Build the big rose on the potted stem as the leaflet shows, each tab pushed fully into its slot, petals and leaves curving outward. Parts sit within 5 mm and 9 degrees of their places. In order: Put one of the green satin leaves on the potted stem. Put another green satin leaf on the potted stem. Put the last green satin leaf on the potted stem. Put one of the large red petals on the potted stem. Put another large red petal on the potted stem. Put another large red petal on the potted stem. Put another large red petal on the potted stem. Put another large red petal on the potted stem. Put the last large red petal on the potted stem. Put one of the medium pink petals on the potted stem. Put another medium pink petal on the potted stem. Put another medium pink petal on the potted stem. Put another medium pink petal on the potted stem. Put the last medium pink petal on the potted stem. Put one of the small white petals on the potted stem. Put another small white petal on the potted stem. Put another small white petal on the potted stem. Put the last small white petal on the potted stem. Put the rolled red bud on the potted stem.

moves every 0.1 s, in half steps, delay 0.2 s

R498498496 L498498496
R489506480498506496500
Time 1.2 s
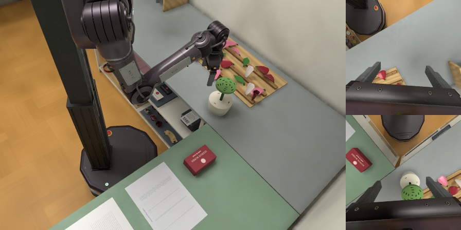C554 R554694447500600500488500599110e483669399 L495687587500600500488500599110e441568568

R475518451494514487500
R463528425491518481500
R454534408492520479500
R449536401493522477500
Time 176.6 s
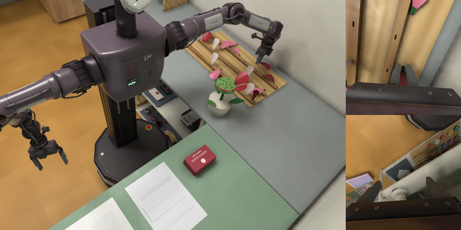C554 R385785375525591466596481520110e374661358 L653756542499600500566501575013e583661515

R497476501e499474502 L497472501e500472500
R497468501e500468500 L496466500e500468500
R498460499e500460500 L497458501e500460500
R497454501e500454500 L497450501e500454500
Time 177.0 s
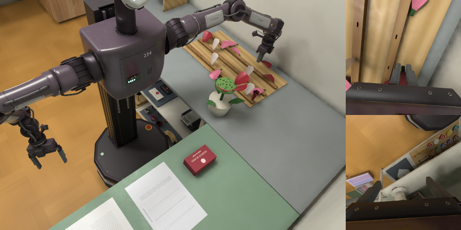C554 R385781375525591466596481520110e374657358 L653751542499600499566501575012e583657515

R499448502e504450498 L497444501e499450502
R499446502e505450496 L497444501e499452502
R498454499e501454498 L496452500e500456500
R498456499e500456500 L497454501e500456500
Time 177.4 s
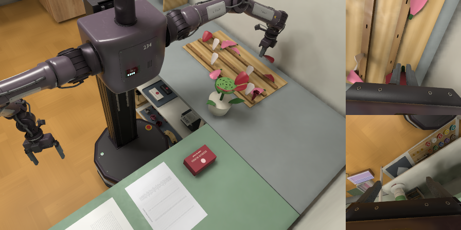C554 R385769375525591466596481520110e375647358 L653740542500600499566501575012e583647515

R497458501e499456502 L497454501500500500505e500456500
R497462501e500460500 L497458501e500460500
R498460499e501462498 L498458499e500460500
R497460501e500460500 L497458501e500460500
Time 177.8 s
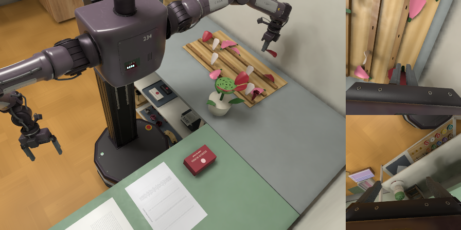C554 R385760375525591466596481520110e375637358 L653730542499600499566501575012e583637516

R497460501e499458502 L497456501e500460500
R497464501e499464502 L497462501e500464500
R498466499e500466500 L497462501e500464500
R497466501e500464500 L497462501e500464500
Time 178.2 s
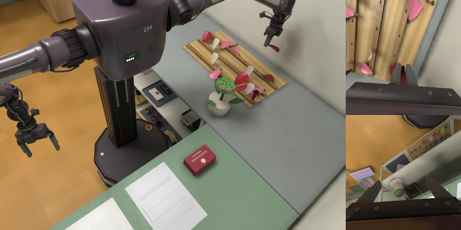C554 R385750375525591466596481520110e375628358 L653721542499600499566501575011e583628516

R497464501e500464500 L498460499e500464500
R497464501e500464500 L497462501e500464500
R497464501e500464500 L497462501e500464500
R497466501e500466500 L497464501e500466500
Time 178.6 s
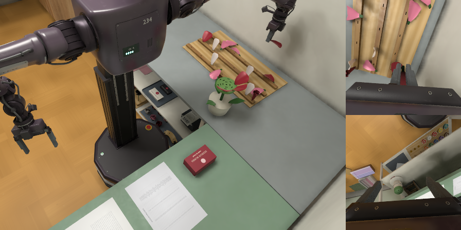C554 R385743375525591466596481520110e375620358 L653713542499600499566501575011e583620516

R497470501e499470502 L497466501e500468500
R497470501e500470500 L497466501e500468500
R497468501e500468500 L497466501e500468500
R497470501e500468500 L497466501e502468501
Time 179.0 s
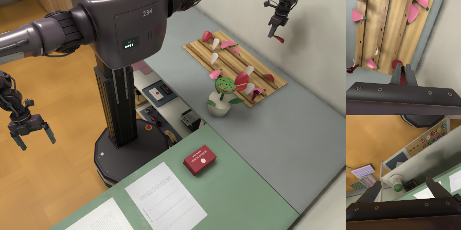C554 R385735375525591466596481520110e375612358 L653706542499600499566501575011e583612515

R497466501e500466500 L497462501e500466500
R497464501e500464500 L496462500500500500505e500466500
R498464499e500464500 L496462500e500464500
R497464501e499464502 L497462501e500462500
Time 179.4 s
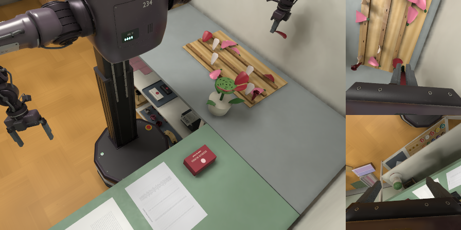C554 R385728375525591466596481520110e375605358 L653698542499600499566501575010e583605515

R497468501e499466502 L497464501e500466500
R497470501e500470500 L497466501e500470500
R497474501e497472501 L497470501e500472500
R497480501e494476503 L497478501e502474501
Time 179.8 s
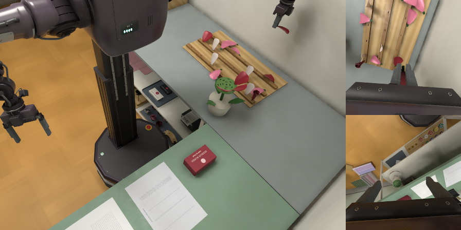C554 R385720375525591466596481520110e375597358 L653691542499600499566501575010e583597515

R497490501e496486502 L497488501e502482501
Le501496503
hold
L497496501
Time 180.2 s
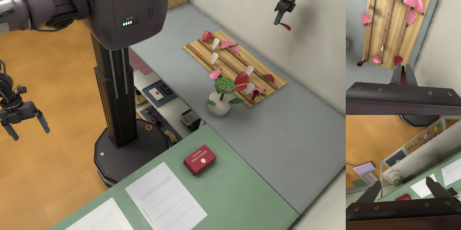C554 R385717375525591466596481520110e374592359 L653687542499600499566501575010e583591515

hold
hold
L490500501501502498500
L483506502501506498500
L478508499500508500500
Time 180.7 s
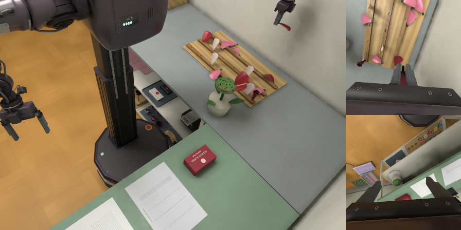C554 R385716375525591466596481520110e374592359 L653687542499600499566501575010e583592515

L478508499500508500500
L480510495500508500500
L482508494503508499500
L480506498503508499500
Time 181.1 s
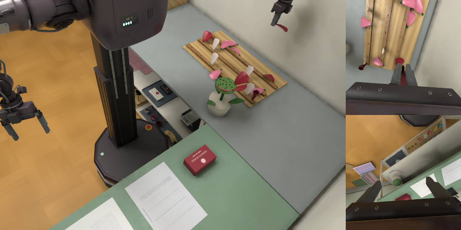C554 R385716375525591466596481520110e374592359 L649689542500600500570500572010e580593520

L463520497501514498500
L439536494502524497500
L420546490502530497500
L408552490502534497500
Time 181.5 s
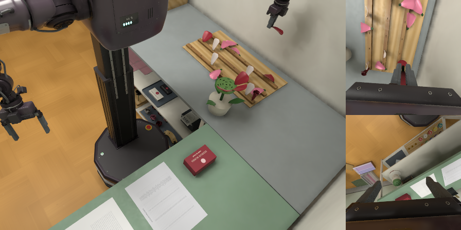C554 R385716375525591466596481520110e374592359 L644693541500600501575499566010e577588524

L405558488502538497500
L405560488502538497500
L408560488502538497500
L409560489504538498500
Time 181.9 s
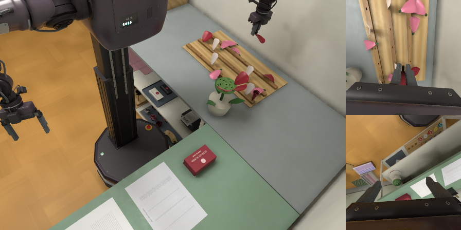C554 R385716375525591466596481520110e374592359 L625705539504600503590496544010e570580528

L408560488504538498500
L407562489505538496500
L407562489503540495500
L408564488502538497500
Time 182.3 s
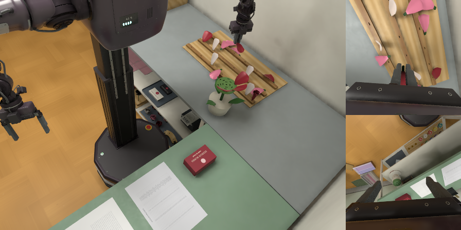C554 R385716375525591466596481520110e374592359 L605719537507600504599493515010e570580528

L410564487504538498500
L412566488504538498500
L411566490502536497500
L412568488503536495500
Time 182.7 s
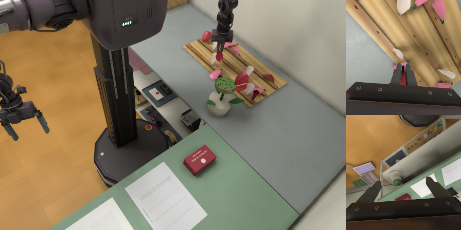C554 R384716375525591466596481520110e374592359 L584734534511599504598490485010e574589527

L418570489505534496500
L426570492504530498500
L442566492501524498500
L466554494501514498500
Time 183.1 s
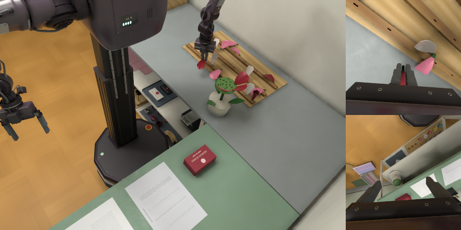C554 R385716375525591466596481520110e374592359 L565749532514599503590488458010e577608524

L488540497
L497528501
L499518502
L500508500
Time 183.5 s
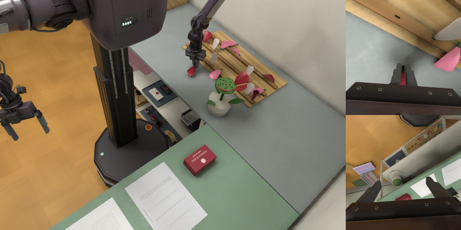C554 R384716375525591466596481520110e374592359 L557762531516599502584487448010e575623521

hold
hold
hold
hold
L502500501
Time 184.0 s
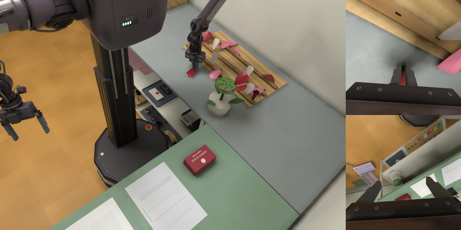C554 R384717375525591466596481520110e374592359 L557764531516599502585488448010e575626521

hold
hold
L500500500500500500513
hold
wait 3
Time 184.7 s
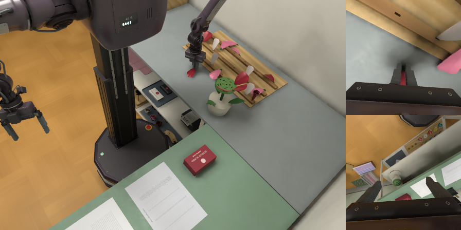C554 R384717375525591466596481520110e374592359 L557764531516599502585488448010e575625520

L499500502
hold
L497488501
L496470500
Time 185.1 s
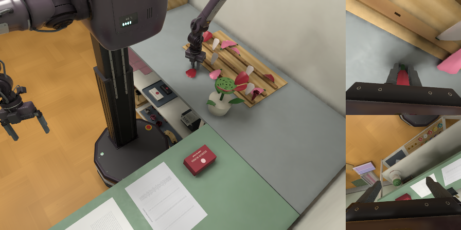C554 R384717375525591466596481520110e374592359 L557764531516599502585488448023e575626520

L491466492509500496500
L486472480524498491540
L480480470538498487540
L479486465544496484540
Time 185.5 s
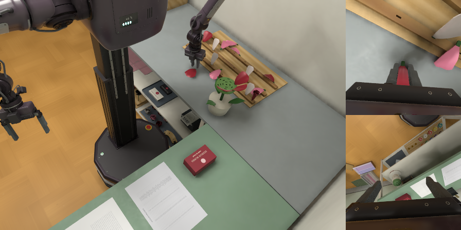C554 R384716375525591466596481520110e374592359 L555759530518598507584489448023e576621521

L480492463544496484540
L483496469539498485540e484562479
L487496471533500487540e466572491
L486498476533498487531e446582501
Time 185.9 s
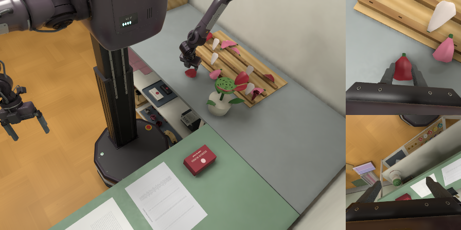C554 R384717375525591466596481520110e374592359 L551756522528588537585495447047e576627518

L489504480530498488500e429586503
L489506487524498491500
L493506496515498495500
L497502501505498499500
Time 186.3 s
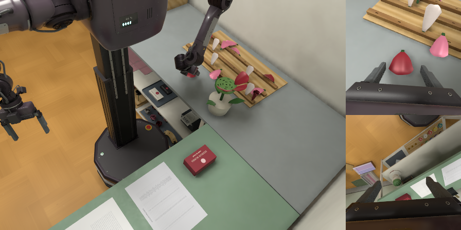C554 R384716375525591466596481520110e374592359 L549756516536575556585499447085e565643517

hold
hold
L501502503
hold
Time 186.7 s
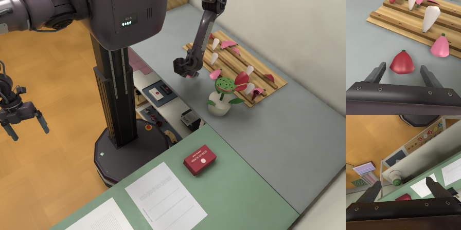C554 R384717375525591466596481520110e374592359 L548756516536572559585500448085e560649517

L499508509499502497500
L501520519496504495500
L504526521496504495500
L508526514
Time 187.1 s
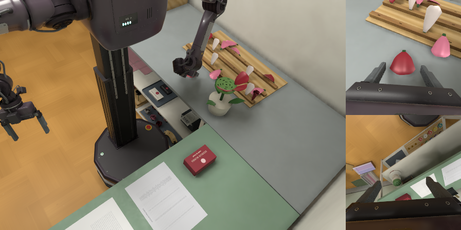C554 R384717375525591466596481520110e374592359 L548758517538572559585499447085e560649517

L507522508
L505518507
hold
L499504502
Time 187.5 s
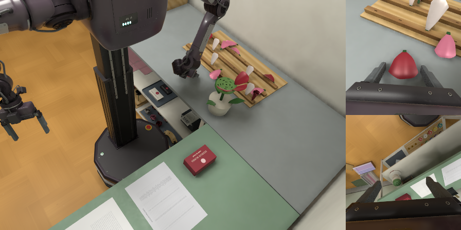C554 R384717375525591466596481520110e374592359 L549763520540572557584497446085e562649514

L500500500499500502460
L500500500500500500460
L499500502500500500460
L499500502
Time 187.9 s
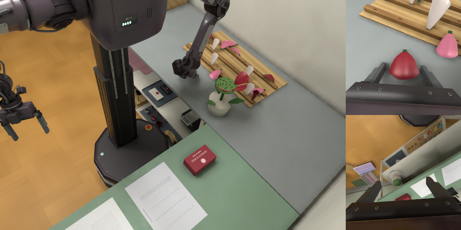C554 R384717375525591466596481520110e374592359 L550764520539572557584497446085e562649513

hold
L500500500500500500490
L499500502500500500490
L499492502500500500490
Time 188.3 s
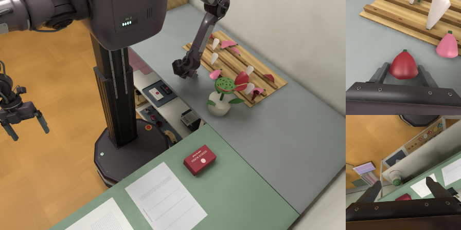C554 R384717375525591466596481520110e374592359 L549764520539572557584497446070e562649513

L501478503500500500490
L502468501500500500490
L501462503500500500490
L499472502500500500490
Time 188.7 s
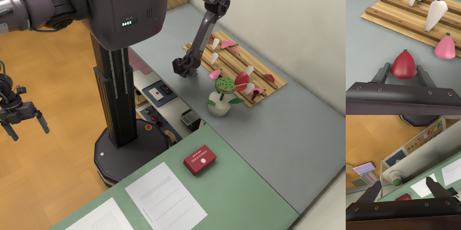C554 R384717375525591466596481520110e374592359 L549761520539572557584497446064e563648514

L501488503500500500490
L502498501500500500490
L501500503500500500490
L499502502500500500490
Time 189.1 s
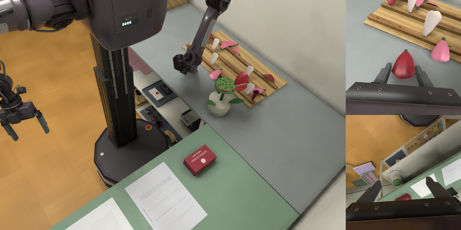C554 R384717375525591466596481520110e374592359 L549756520539572557584497446056e564645517

L500500500500500500496
L506476494503506506496
L512444488506516517496
L521426480508528530500
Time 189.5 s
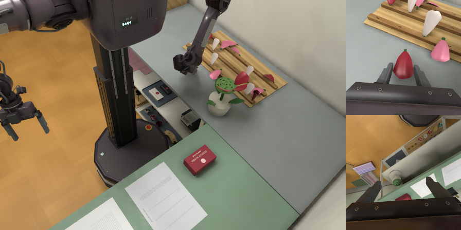C554 R384717375525591466596481520110e374592359 L549755520539572557584498445049e564645517

L530420469511538541496
L536424463511546544500
L536430466510550543500
L534438466510552543500
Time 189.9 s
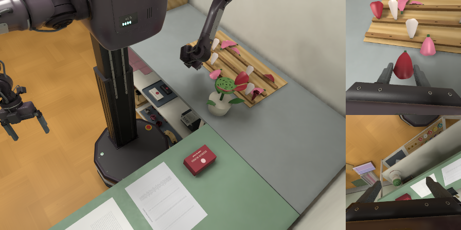C554 R384717375525591466596481520110e374592359 L554739514533578553566522428049e568636521

L534442466508552542505
L534446466505554540500
L532450465504554537500
L530454464503556534505
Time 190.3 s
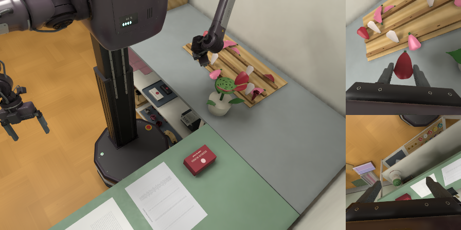C554 R385717375525591466596481520110e374592359 L562725506527584547522542412047e576621521

L532458465501558533500
L531460467502560532500
L529462466502560529500
L530464469502560529505
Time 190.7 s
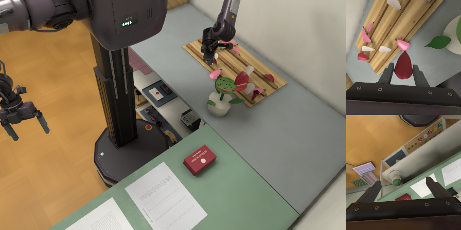C554 R385717375525591466596481520110e374592359 L569715498523590538471544415045e579605521

L530466469501562526500
L528470468500562523500
L530474469500562523500
L529476471501564522500
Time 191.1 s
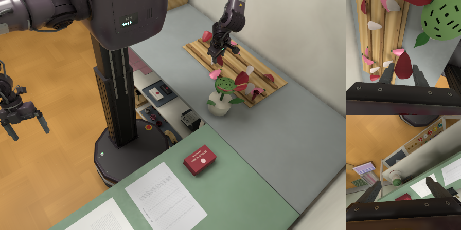C554 R385717375525591466596481520110e374592359 L576707490520593529428534440044e579592521

L529478471501564519505e490480506
L529480471501564519500
L529484471502564517500
L526492471503564515500
